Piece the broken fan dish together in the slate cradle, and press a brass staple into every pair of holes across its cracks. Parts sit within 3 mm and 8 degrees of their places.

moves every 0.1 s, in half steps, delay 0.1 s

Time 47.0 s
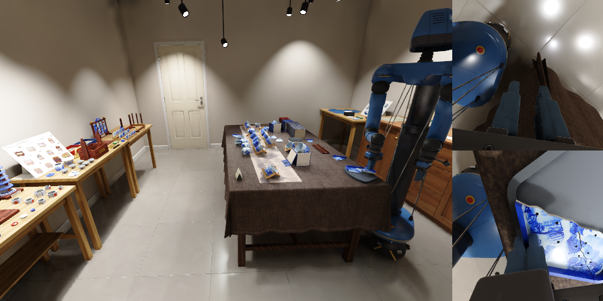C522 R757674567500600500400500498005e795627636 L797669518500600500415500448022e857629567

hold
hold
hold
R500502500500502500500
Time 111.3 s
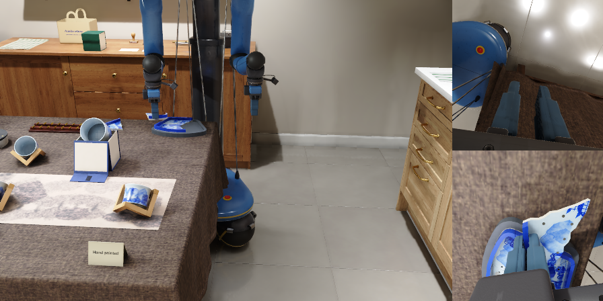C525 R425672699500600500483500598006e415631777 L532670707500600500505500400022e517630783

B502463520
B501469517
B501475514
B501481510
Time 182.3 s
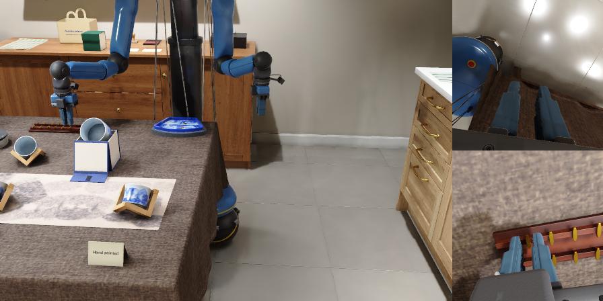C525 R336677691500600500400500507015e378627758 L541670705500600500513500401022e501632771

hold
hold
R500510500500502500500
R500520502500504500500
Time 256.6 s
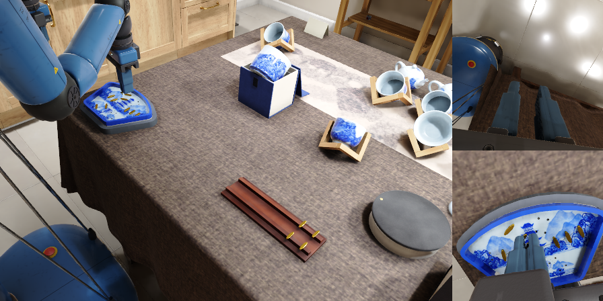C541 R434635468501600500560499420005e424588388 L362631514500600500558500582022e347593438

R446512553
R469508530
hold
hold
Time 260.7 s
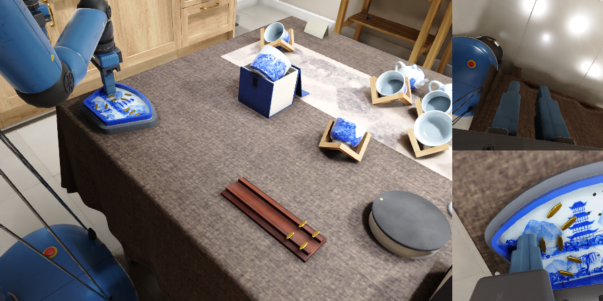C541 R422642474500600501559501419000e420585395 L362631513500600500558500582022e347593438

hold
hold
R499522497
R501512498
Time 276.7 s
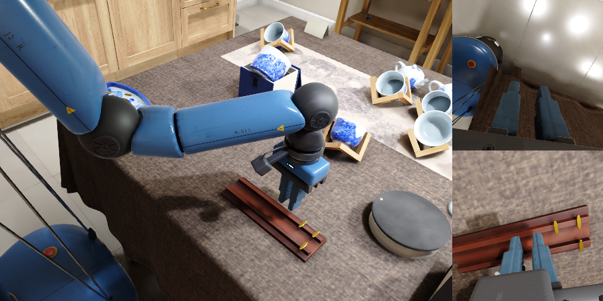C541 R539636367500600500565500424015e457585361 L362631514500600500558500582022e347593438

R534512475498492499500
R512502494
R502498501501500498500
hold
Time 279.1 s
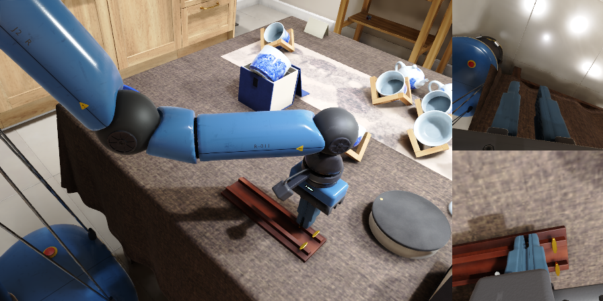C541 R545643362500600500568500427005e465581359 L362631514500600500558500582022e347593438

R496468502
R475462519500506500500
R448464537500512500500
R421478555499518502500
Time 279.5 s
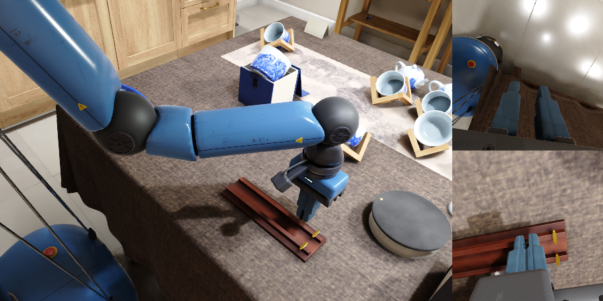C541 R541636365500600500566500425005e460584361 L362631514500600500558500582022e347593438

R406494566499524502500
R399500571500526500500
R398502573502524501500
R399502571502524501500
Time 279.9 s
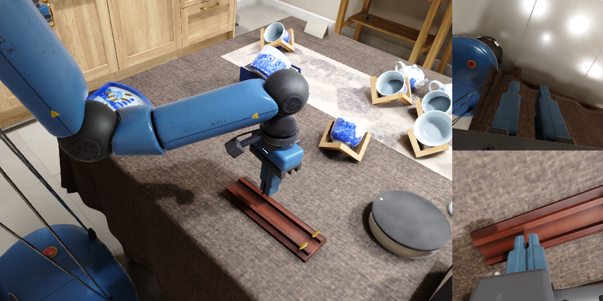C541 R521634380501600499552499414005e442590363 L362631514500600500558500582022e347593438

R399502571502526501500
R398502573501526503500
R399500571501524503500
R399500571502524501500
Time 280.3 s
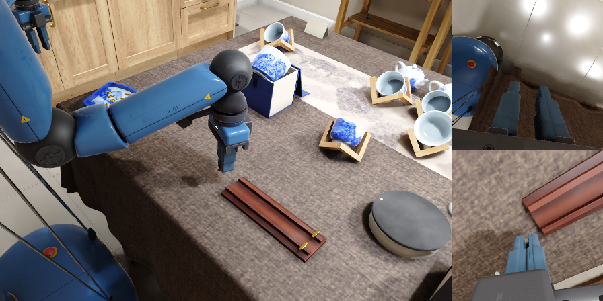C541 R499634396500600499535499406005e427593362 L362631514500600500558500582022e347593438

R399502571502526501500
R398502573500526500500
R398500573502524501500
R399500571502524501500
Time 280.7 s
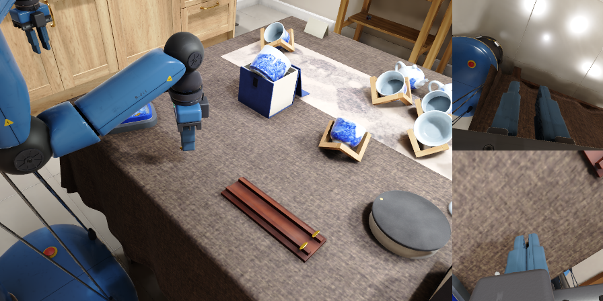C541 R477634411501600499517499401005e420593358 L362631514500600500558500582022e347593438

R398502570501526503500
R398502573501526503500
R398502573502526501500
R399504571502524501500
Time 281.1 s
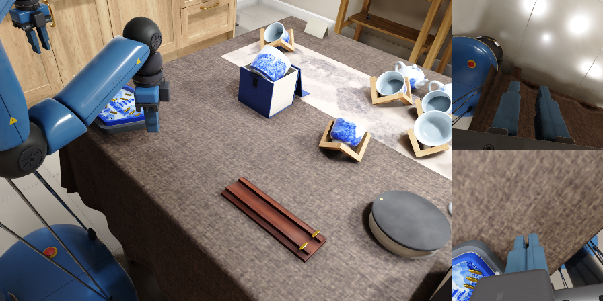C541 R455634427500600499498499400005e420593359 L362631514500600500558500582022e347593438

R403506569502524501500
R416510561502522501500
R434514546501516503500
R462510527501508503500
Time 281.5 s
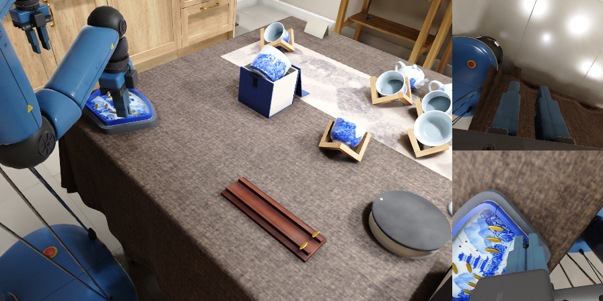C541 R436636441501600500481500402005e421593365 L362631514500600500558500582022e347593438

hold
hold
hold
hold
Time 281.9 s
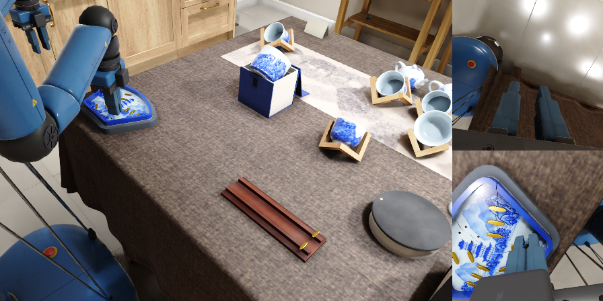C541 R433637443500600500479500402005e421593366 L362631514500600500558500582022e347593438

hold
R488502504500502500500
R477504506500504500500
R482508505
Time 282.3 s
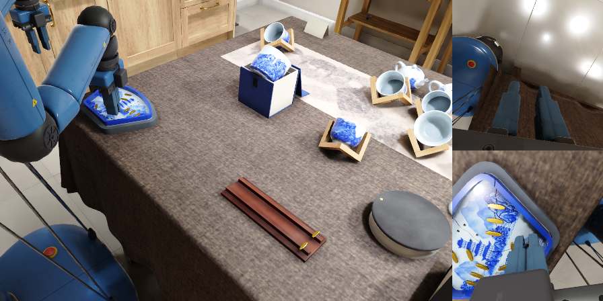C541 R431637444500600500478500402005e421593366 L362631514500600500558500582022e347593438

R494512501
R500514500
R500516500
R500514500
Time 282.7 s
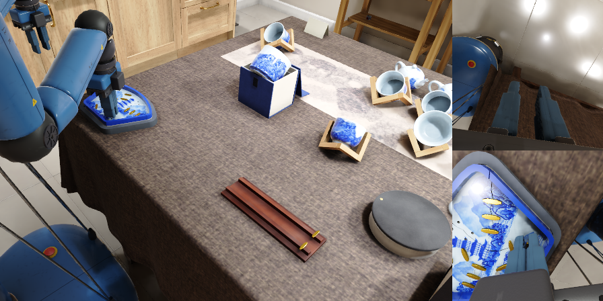C541 R430640444500600500477500403005e420593366 L362631514500600500558500582022e347593438

R500508500
R500504500
hold
hold
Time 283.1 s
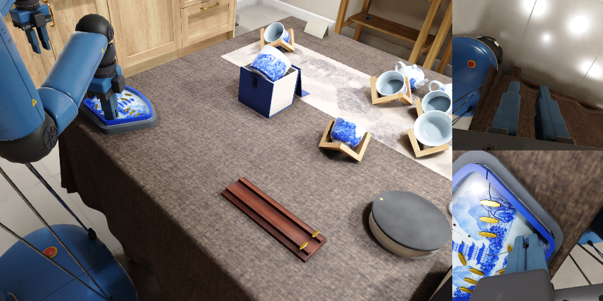C541 R430642444500600500477500403005e420593365 L362631514500600500558500582022e347593438

hold
hold
R500498500500500500510
R500498500500500500504
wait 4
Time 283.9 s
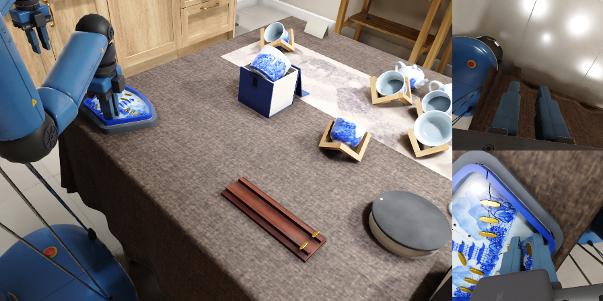C541 R430642444500600500477500403008e420593365 L362631514500600500558500582022e347593438

hold
hold
R500494500
R500488500500500500492
hold
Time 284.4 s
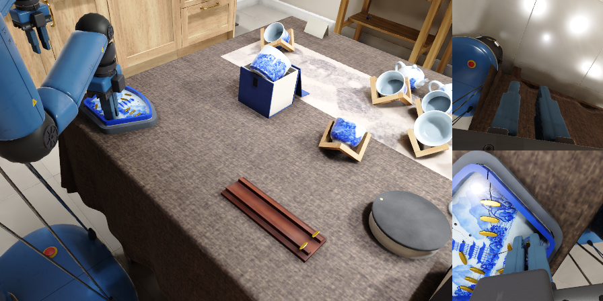C541 R430641444500600500477500403008e420593366 L362631514500600500558500582022e347593438

hold
hold
hold
R498502503
R498508506
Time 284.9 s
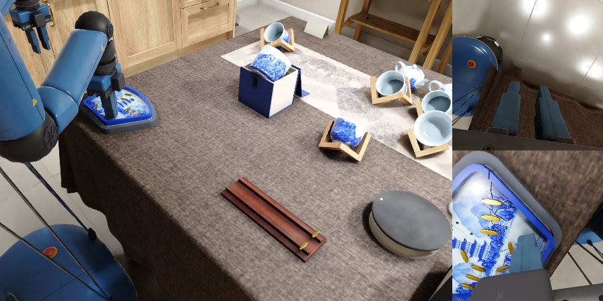C541 R430641444500600500477500403000e420593366 L362631514500600500558500582022e347593438

R499516504
R499520502
R498524499
R500530500
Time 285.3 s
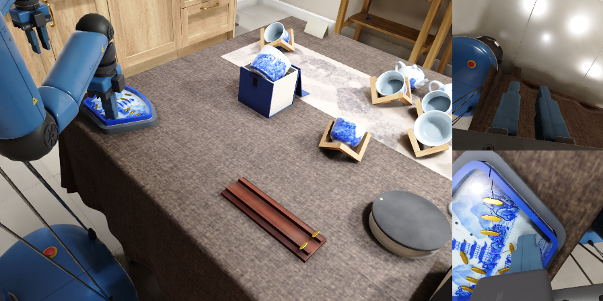C541 R430642445500600500477500403000e420592366 L362631513500600500558500582022e347593438

R500532500
hold
hold
hold
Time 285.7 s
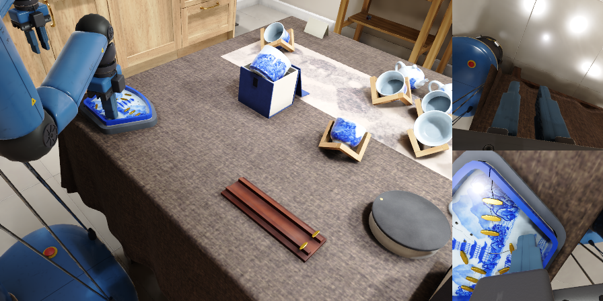C541 R430642445499600500477500403000e421592367 L362631513500600500558500582022e347593438

R498522499
R500512500
R502498504
R505480511
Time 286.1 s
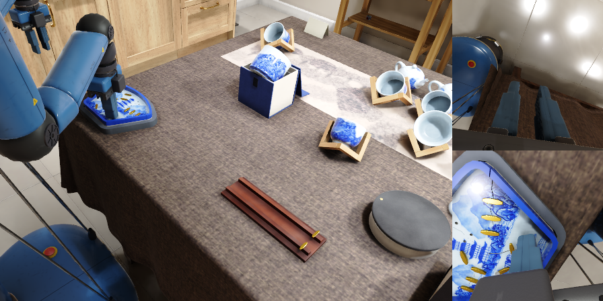C541 R430642445499600499477499403000e421593367 L362631514500600500558500582022e347593438

R509464516
R508458513
R505466506
R506480499500500500515
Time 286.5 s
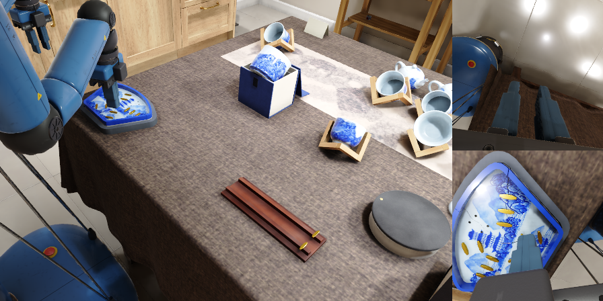C541 R431634448499600500477500403000e421592371 L362631514500600500558500582022e347593438

R524492480501494498500
R546500459500488500500
R568504437500484500500
R583504426500480500500
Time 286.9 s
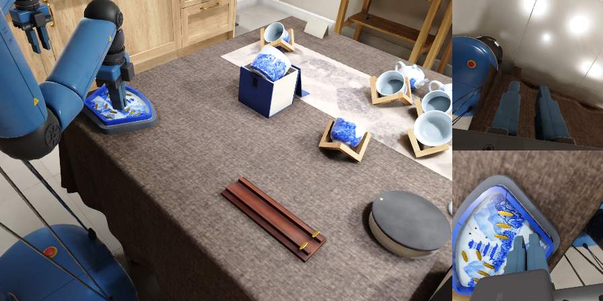C541 R439633442499600500483500401013e421592367 L362631514500600500558500582022e347593438

R589504421498476499500
R590504419498476499500
R589502421499478497500
R589500421499478497500
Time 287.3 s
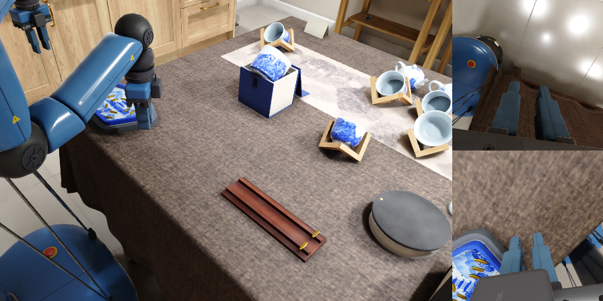C541 R460634422500600500502500400015e418593356 L362631514500600500558500582022e347593438

R589500421498476499500
R590500419498476499500
R590500419498476499500
R590500419498476499500
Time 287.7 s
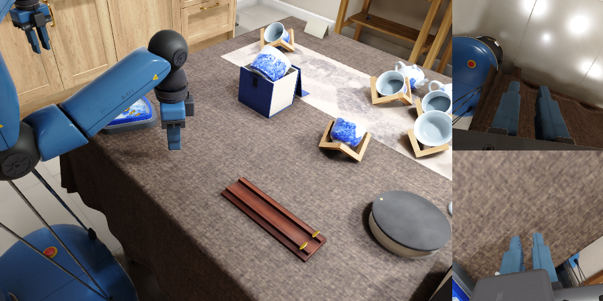C541 R477634406499600500518500402015e417593356 L362631514500600500558500582022e347593438

R592500420498478499500
R592500420498478499500
R592500420498476499500
R592500420499476497500
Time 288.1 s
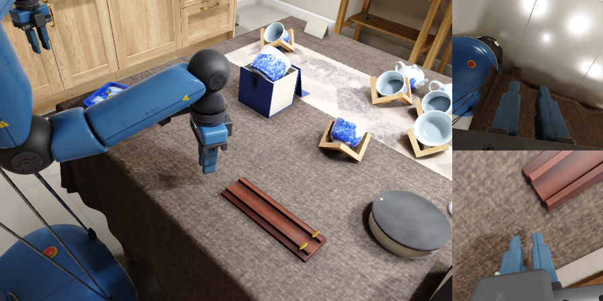C541 R497634388499600500535501406015e423593360 L362631514500600500558500582022e347593438

R592500420499478497500
R590500419498478499500
R593498419498476499500
R592500420498476499500
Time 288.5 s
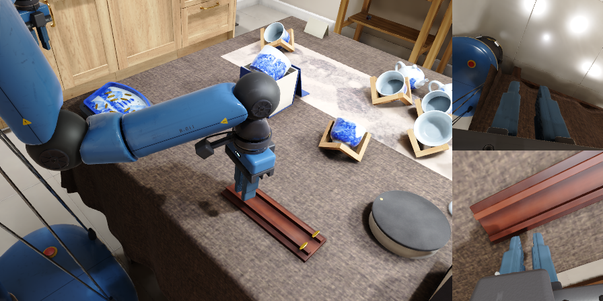C541 R519634368500600501553501415015e441590360 L362631514500600500558500582022e347593438

R592504420498478499500
R591510422498478499500
R577516434498480499500
R559518451498484499500
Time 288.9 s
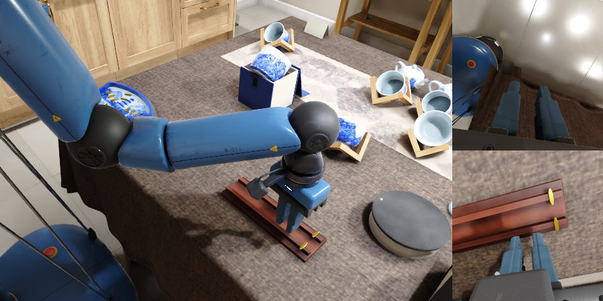C541 R536636353499600500565501424015e455586357 L362631514500600500558500582022e347593438

R534510472
hold
hold
hold
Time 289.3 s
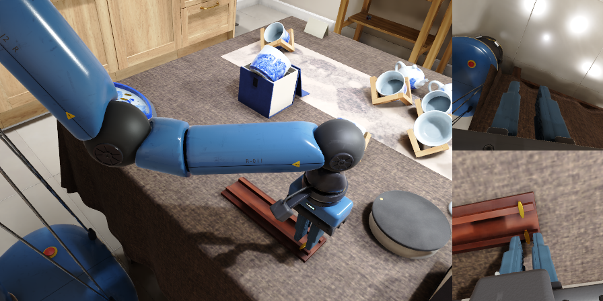C541 R542638348500600500569500427015e462582355 L362631514500600500558500582022e347593438

R500500500
hold
hold
hold
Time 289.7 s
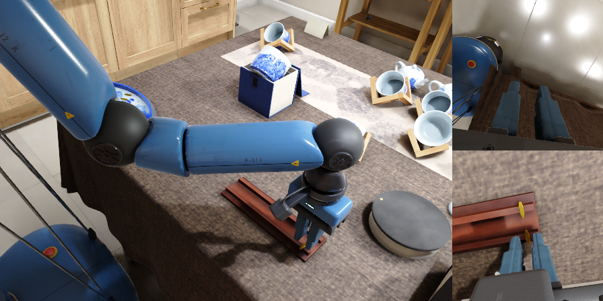C541 R542638348500600499569500427015e462582355 L362631514500600500558500582022e347593438

R498510499
R498520499
R500522500
R500516500
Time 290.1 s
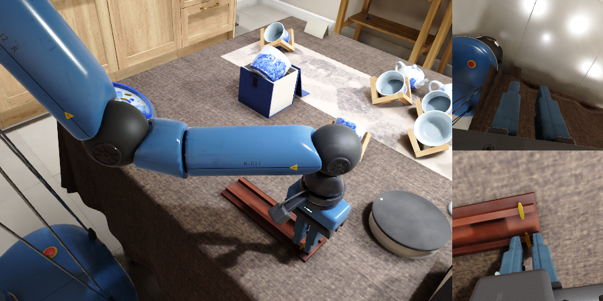C541 R542642348500600499569500427015e462582355 L362631514500600500558500582022e347593438

R500508500
hold
hold
R500500500500500500485
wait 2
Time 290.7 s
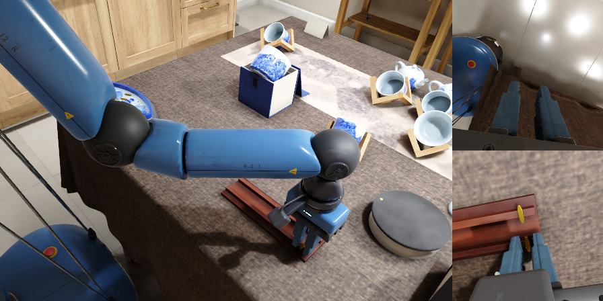C541 R542643348500600499569500427015e462582355 L362631514500600500558500582022e347593438

hold
hold
hold
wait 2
R500484500
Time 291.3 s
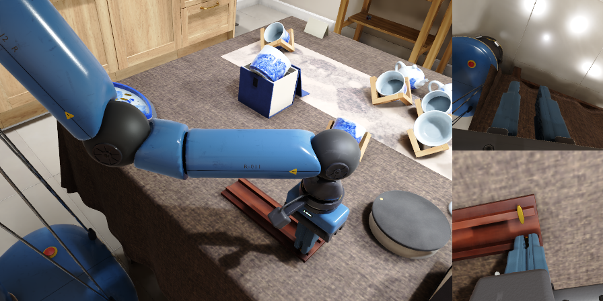C541 R542643348500600499569500427005e462582355 L362631514500600500558500582022e347593438

R495468504500502500500
R480462522500512500500
R460464543500522500500
R441478564500532500500
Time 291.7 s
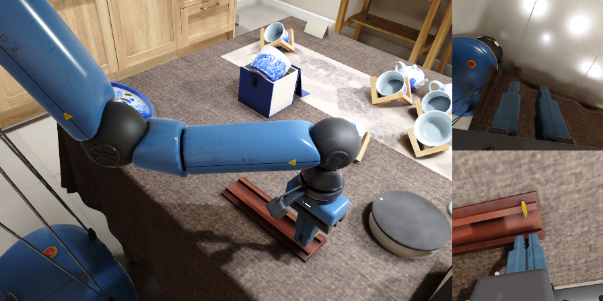C541 R539636351500600499564499423005e457585356 L362631514500600500558500582022e347593438

R428492576502540501500
R423500583502542501500
R423502583502542501500
R423502583502542501500
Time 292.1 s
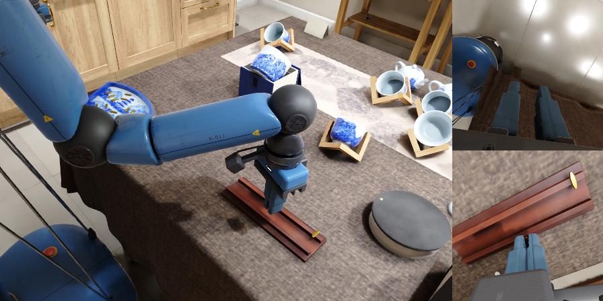C541 R523634368500600499539499408005e443590361 L362631514500600500558500582022e347593438

R423500583502544501500
R423500583502544501500
R422502585500542500500
R423502586500542500500
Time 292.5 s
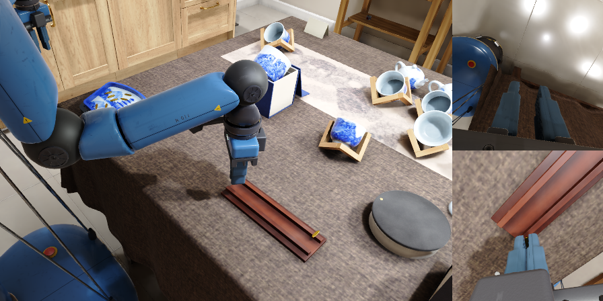C541 R508634384500600500510500401005e433592362 L362631514500600500558500582022e347593438

R425500584502544501500
R423500583502544501500
R423502583502542501500
R425500584502542501500
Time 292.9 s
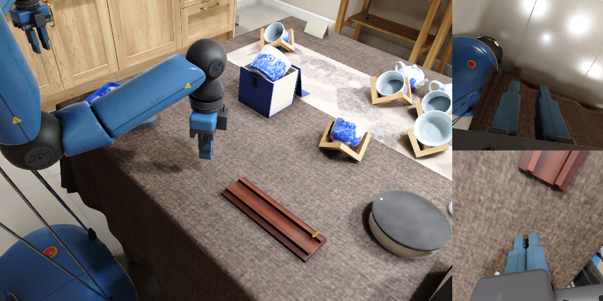C541 R491634403500600499478499403005e425593362 L362631514500600500558500582022e347593438

R423500586502544501500
R422502585502544501500
R423502583502542501500
R423500586502542501500
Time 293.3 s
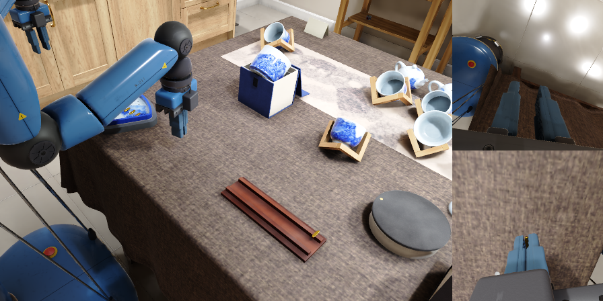C541 R473634424500600499444500417005e424593364 L362631514500600500558500582022e347593438

R423500586502544501500
R423500586502544501500
R423500586502542501500
R422504587502542501500
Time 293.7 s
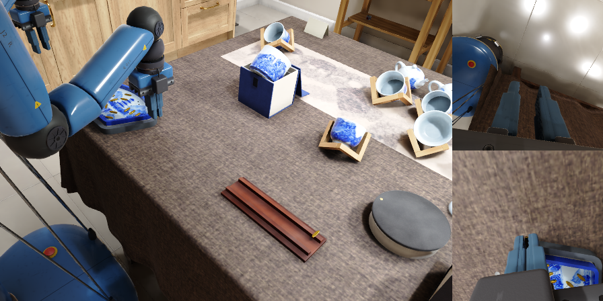C541 R456634442500600500420500439005e425592372 L362631514500600500558500582022e347593438

R425508584502542501500
R437510570502536501500
R451512556502528501500
R473508532502516501500
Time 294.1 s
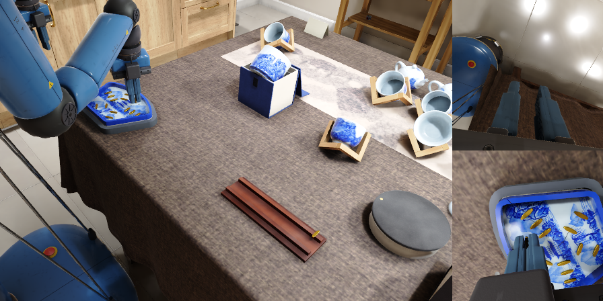C541 R442636457500600500407500462005e424590380 L362631514500600500558500582022e347593438

hold
R500500500
hold
R500500500
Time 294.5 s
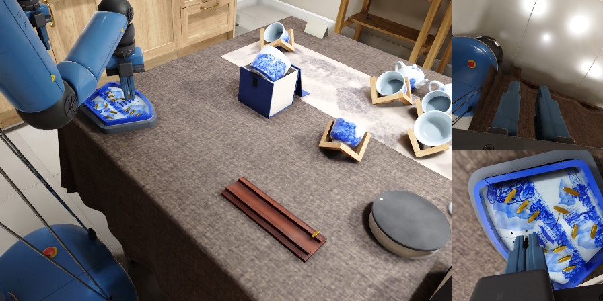C541 R439637461500600500405500469005e424589383 L362631514500600500558500582022e347593438

hold
hold
R500506500500498500500
R500514500500496500500
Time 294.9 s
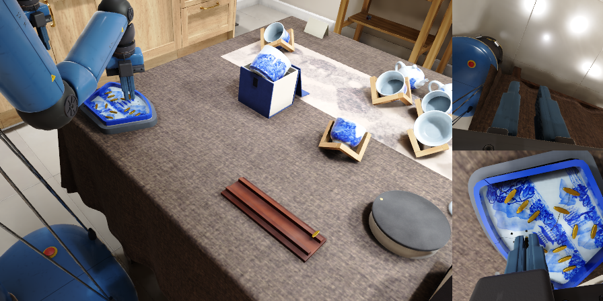C541 R439638461500600500405500468005e424589383 L362631514500600500558500582022e347593438

R500518500
R500518500
R500514500
R500508500
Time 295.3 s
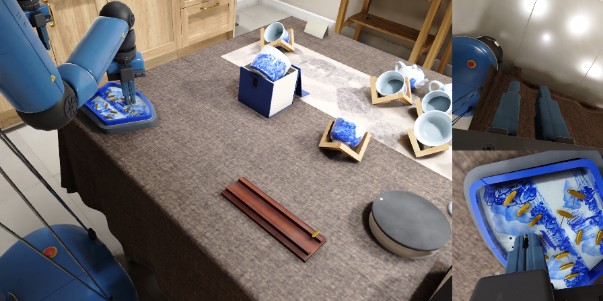C541 R439641461500600500406500467005e424589383 L362631514500600500558500582022e347593438

R500504500
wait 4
R500500500500500500510
R500500500500500500504
hold
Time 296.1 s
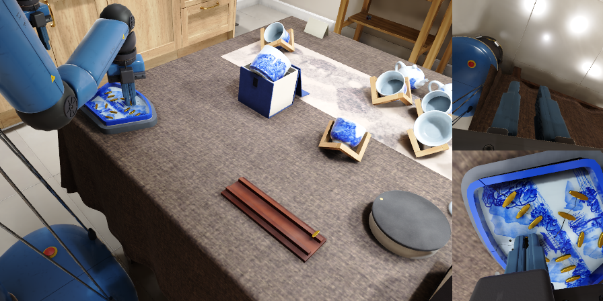C541 R439642461500600500406500467005e424589383 L362631514500600500558500582022e347593438

R500498500
hold
hold
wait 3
R500494500
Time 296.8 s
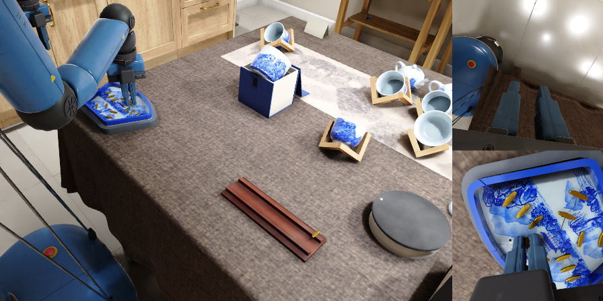C541 R439642461500600500406500467008e424589383 L362631514500600500558500582022e347593438

R500488500500500500492
R500490500
hold
hold
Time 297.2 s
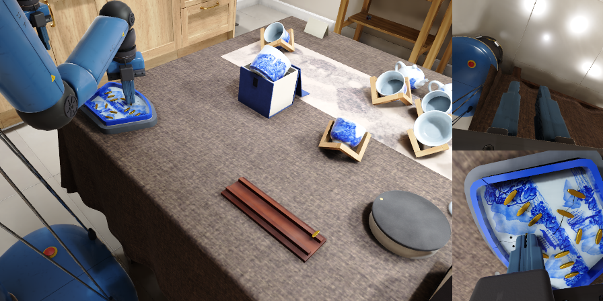C541 R439640461500600500406500467000e424589383 L362631514500600500558500582022e347593438

hold
R500504500
R500508500
R500514500
R501520498
